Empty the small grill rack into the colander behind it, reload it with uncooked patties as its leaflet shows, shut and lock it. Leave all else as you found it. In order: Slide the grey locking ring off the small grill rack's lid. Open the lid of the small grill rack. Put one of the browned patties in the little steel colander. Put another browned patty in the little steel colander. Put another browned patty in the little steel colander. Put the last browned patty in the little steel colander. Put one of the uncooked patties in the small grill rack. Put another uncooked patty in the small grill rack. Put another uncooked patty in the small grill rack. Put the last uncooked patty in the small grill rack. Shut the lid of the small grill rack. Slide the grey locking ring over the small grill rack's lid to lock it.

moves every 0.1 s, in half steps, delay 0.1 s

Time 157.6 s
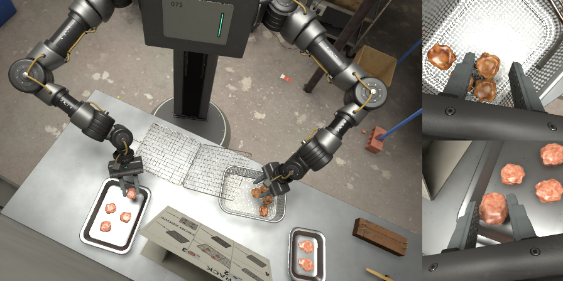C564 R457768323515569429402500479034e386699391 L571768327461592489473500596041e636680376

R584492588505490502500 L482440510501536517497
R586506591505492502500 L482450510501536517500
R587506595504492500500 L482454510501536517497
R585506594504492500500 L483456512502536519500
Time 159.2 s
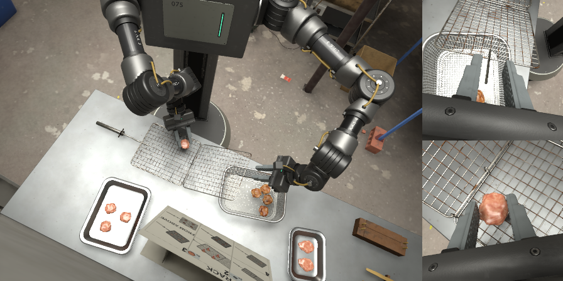C564 R502772372525574437407500463034e472682370 L562741333439574527540500592026e631667371

R503500501 L502500499500500500500
hold
hold
hold
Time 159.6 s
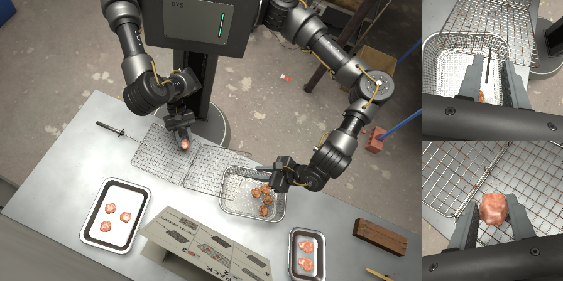C564 R503772372525574437407500463034e473682370 L562741333439574527540500592023e631667371

hold
hold
R495528504
R492554506e458558499
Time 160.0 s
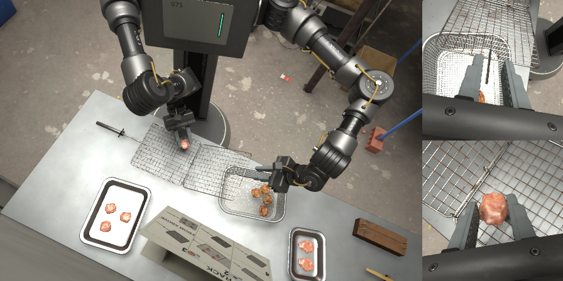C564 R503773372525574437407500463034e473682370 L562741333439574527540500592023e631667371

R489558505e442564497
R494536501499500498510e448544496
R498516501
hold
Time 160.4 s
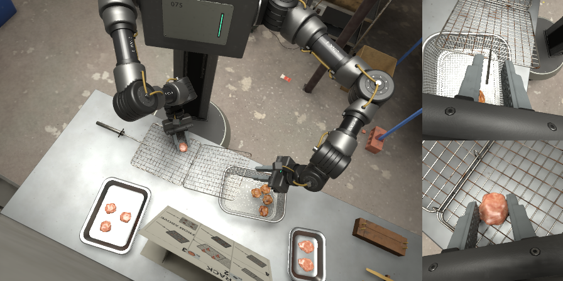C564 R501782372525574437407500463041e464692370 L562741333439574527540500592023e631667371

R501500502
hold
hold
hold
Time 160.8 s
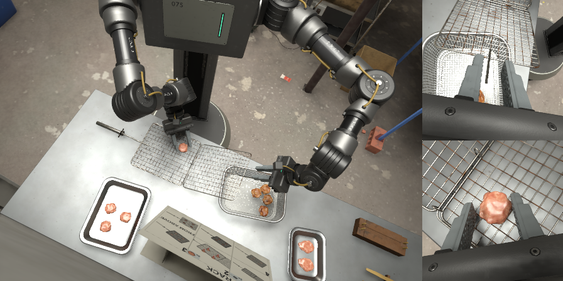C564 R501782373525574437407500463044e463693370 L562741333439574527540500592023e631667371

hold
R501456502e543460499
R498416494e585400500
R483406470498502501500e539382490
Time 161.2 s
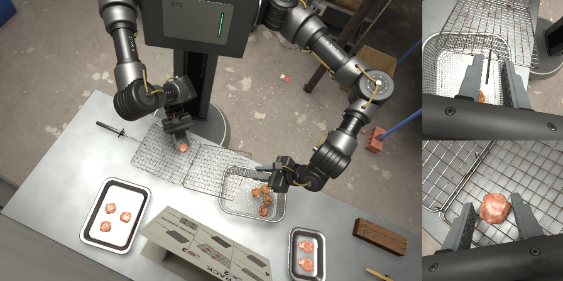C564 R501778373525574438407501463044e465691370 L562741333439574527540500592023e631667371

R461430445498506501500e437402475
R443462424497508499500e338446464
R435486415497506499500e294474478
R432500408497506497500e278500501
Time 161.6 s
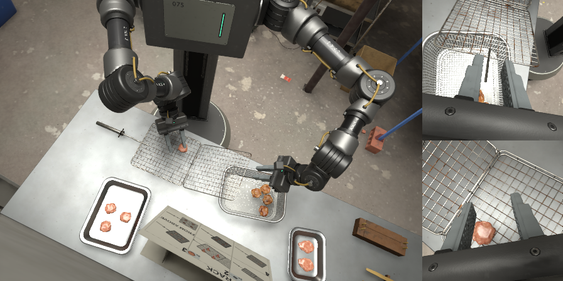C564 R494766362523573435406500466044e458672366 L563741333439574527540500592023e631667371

R435498406495506498500e286522523
R438498407495506498500e307542542
R435498406495506498500e336550554
R431504406495506498500e376544552
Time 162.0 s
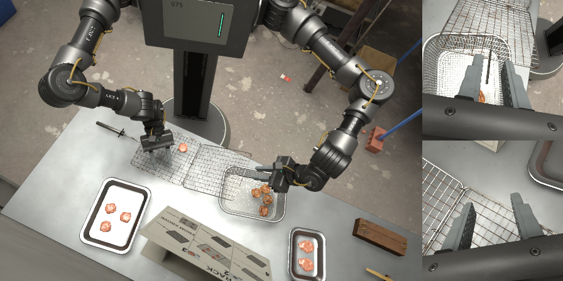C564 R481766344520571432404499471044e419675368 L562741333439574527540500592023e631667371

R429502407495506498500e417520540
R431502406495508498500
R434502404495508498500e453514527
R435506406495506498500e460518524
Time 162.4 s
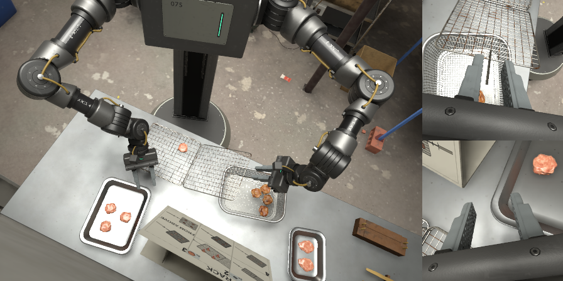C564 R467767325517569429403499476044e401680376 L562741333439574527540500592023e631667371

R431510406497506497508
R432516408495508498500
R436522412496508500500
R458518444
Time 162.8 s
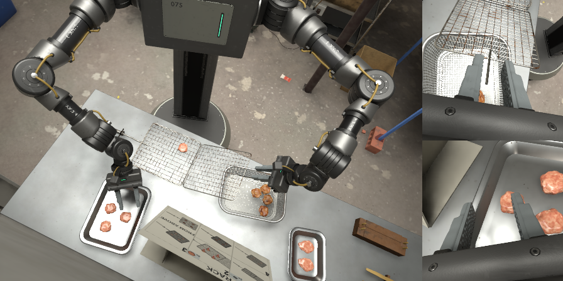C564 R454769307514567427402500481052e396683379 L562741333439574527540500592023e631667371

R480508474
R498502496
hold
hold
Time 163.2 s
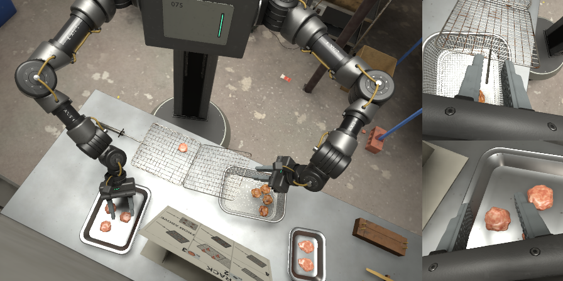C564 R450771302513566426402500482052e396685379 L562741333439574527540500592023e631667371

hold
hold
R501530502
R501558502499500498497
R499564503
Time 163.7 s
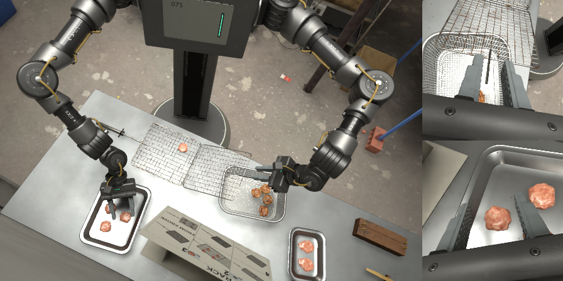C564 R451774302513566426402500482052e397686379 L562741333439574527540500592023e631667371

R497544499
R500522500
R501508502500500500497
hold
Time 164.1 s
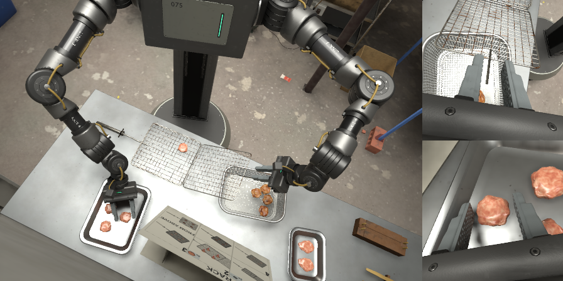C564 R451782302514566426402500482046e399693380 L562741333439574527540500592023e631667371

R500500500500500500497
R500500500
R500500500500500500497
hold
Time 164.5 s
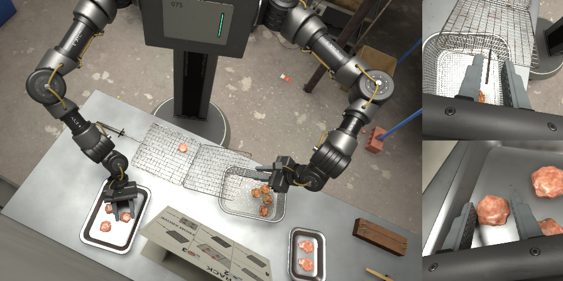C564 R451782302514566426402500482040e399694380 L562741333439574527540500592023e631667371

R500498500500500500497
hold
R500498500500500500497
hold
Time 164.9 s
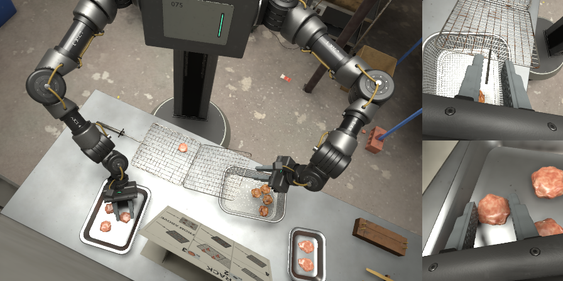C564 R451782302514566426402500482038e399693380 L562741333439574527540500592023e631667371

hold
R500500500
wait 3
Re491516510
Re482536523
Re476552535
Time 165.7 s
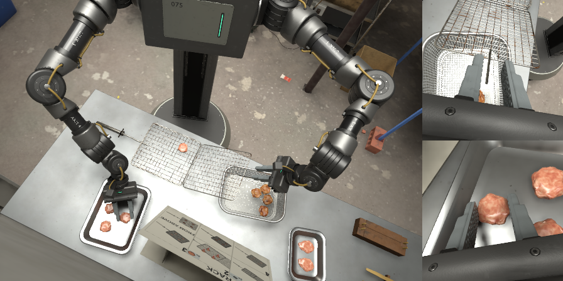C564 R451782302514566426402500482037e399694380 L562741333439574527540500592023e631667371

Re477558538
Re484558538
Re487554536
Re493558538
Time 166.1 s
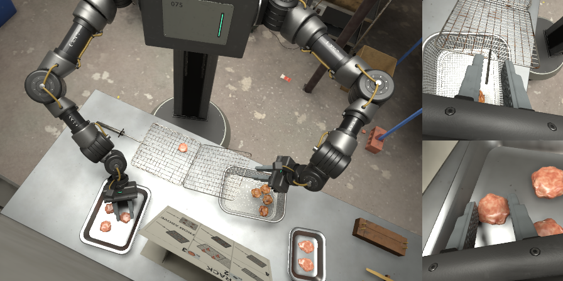C564 R451782302514566426402500482037e395705387 L562741333439574527540500592023e631667371

Re497560538
Re502560539
Re507558536
Re511558536
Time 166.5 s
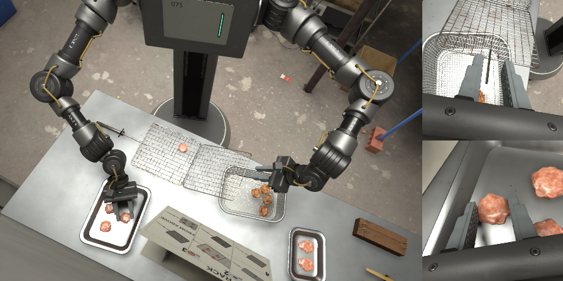C564 R451782302514566426402500482037e394716394 L562741333439574527540500592023e631667371

Re518556536
Re522556536
Re527556536
Re530556535
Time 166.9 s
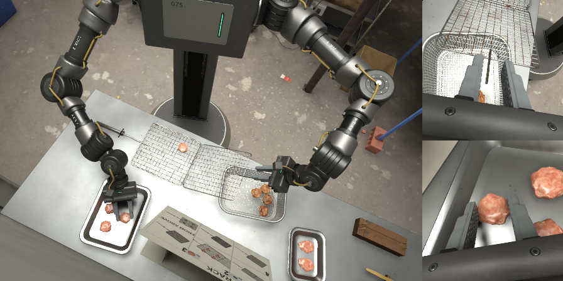C564 R450782302514566426402500482037e397727401 L562741333439574527540500592023e631667371

Re534554533
Re540552533
R501472502e529534522
R501432502e509506505
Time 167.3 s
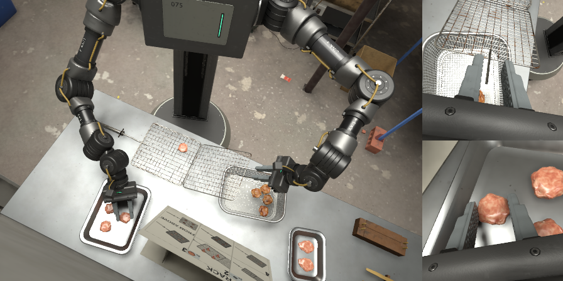C564 R451782302514566426402500482037e404737408 L562741333439574527540500592023e631667371

R506410519500502500500e493494499
R514418548503506501500e491502508
R525450578504508500500e498518525
R533476595504508500500e504528540
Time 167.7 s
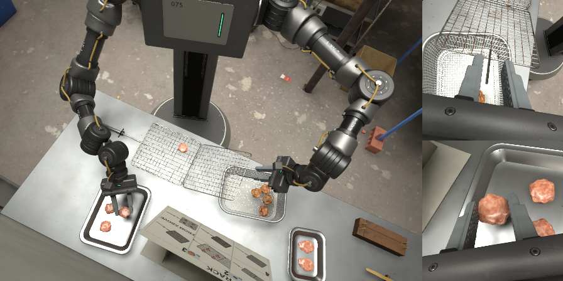C564 R452768306513567426401500483037e404739410 L562741333439574527540500592023e631667371

R535496605507508501500e512536547
R535504607507510501500e520538550
R536506609506510499500e533544556
R538508608506510499500e548552564
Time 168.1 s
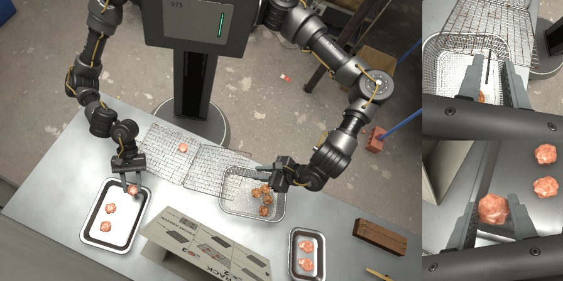C564 R457765323509569428401500488037e406745418 L562741333439574527540500592023e631667371

R538506608506510499500e564556572
R539506610507510501500e566552576
R537506610507510501500e553540571
R538506608507510501500
